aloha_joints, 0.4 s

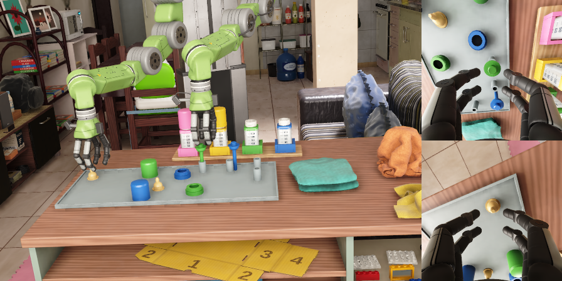R joints 49 5 51 38 142 114 -44, 399 -561 60, 0 1 -100, -74 68 0, 40, tips 18 -28 146, 18 28 147, -18 29 146, -18 -28 146. L joints -44 52 16 17 32 -103 47, 515 -226 120, 0 0 -100, -87 50 0, 40, tips 18 28 147, 18 -28 147, -18 -28 147, -18 28 147. Torso joints 758. Base. Camera 2003 -631 594, -92 26 -30, 30 95 -8
[-0.773, 0.905, 0.288, 0.303, 0.561, -1.800, 0.815, 0.32, 0.018, 0.028, 0.147, 0.018, -0.028, 0.147, -0.018, -0.028, 0.147, -0.018, 0.028, 0.147, 0.853, 0.088, 0.882, 0.662, 2.487, 1.997, -0.768, 0.32, 0.018, -0.028, 0.146, 0.018, 0.028, 0.147, -0.018, 0.029, 0.146, -0.018, -0.028, 0.146, 0.758, 0.000, 0.000, 0.000]

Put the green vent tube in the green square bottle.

[-0.771, 0.887, 0.308, 0.307, 0.564, -1.809, 0.818, 0.32, 0.018, 0.028, 0.147, 0.018, -0.028, 0.147, -0.018, -0.028, 0.147, -0.018, 0.028, 0.147, 0.853, 0.087, 0.882, 0.662, 2.487, 1.997, -0.768, 0.32, 0.018, -0.028, 0.146, 0.018, 0.028, 0.147, -0.018, 0.029, 0.146, -0.018, -0.029, 0.146, 0.758, 0.000, 0.000, 0.000]
